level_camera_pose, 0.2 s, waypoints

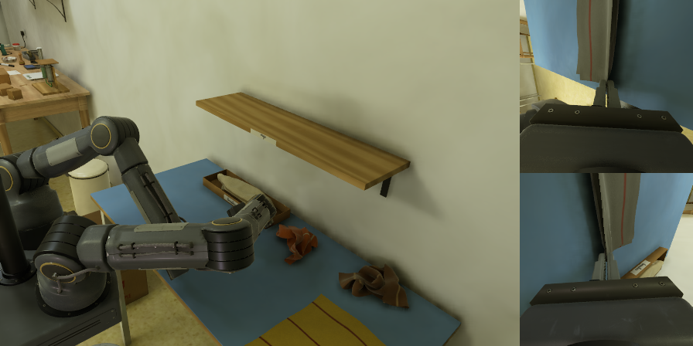R -44 758 990, -36 76 54, -50 -65 57, 3. L -222 760 834, -29 76 59, 51 64 -58, 3. Base. Camera 784, 3 48 88, 100 -6 0
R489689497464576554450435557003 L444690458471576559551564442003 B500500500

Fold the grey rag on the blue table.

R489689497464576554450435557011 L445690458471576559551564442018
